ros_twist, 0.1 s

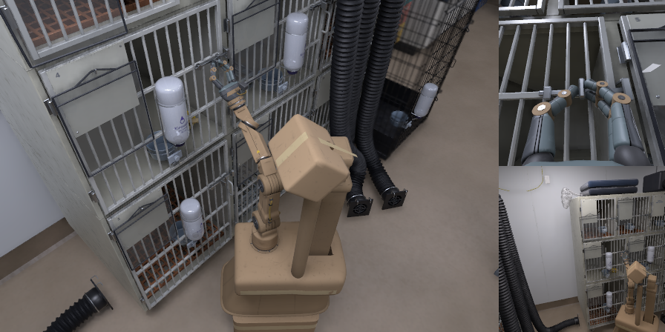R 227 -269 1295, 46 -49 74, -72 -69 -1, 7, tips 0 -12 122, 10 10 123, -10 10 123. Camera 146 831 1973, -2 -69 -73, -100 2 0

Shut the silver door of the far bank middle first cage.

twist: {linear: {x: -0.019, y: 0.026, z: -0.029}, angular: {x: 0.00, y: 0.00, z: 0.00}}
gripper: {position: 0.012}
thumb: {thumb_x: 0.000, thumb_y: 0.000, thumb_z: 0.000}
index: {index_x: 0.000, index_y: 0.000, index_z: 0.000}
middle: {middle_x: 0.000, middle_y: 0.009, middle_z: -0.001}
